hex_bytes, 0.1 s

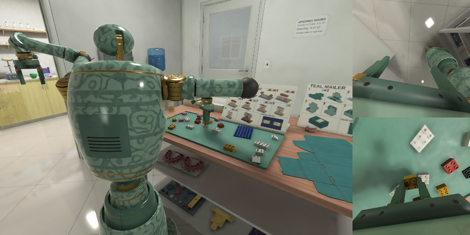R 180 391 985, 0 100 -1, -28 1 96, 30. L -814 118 950, 0 100 0, 100 0 -7, 110. Base. Camera 453, -1 34 94, 100 2 0

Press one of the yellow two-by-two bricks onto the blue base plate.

7A87DF7FB8008038E0FFF800800800800800800000800800800
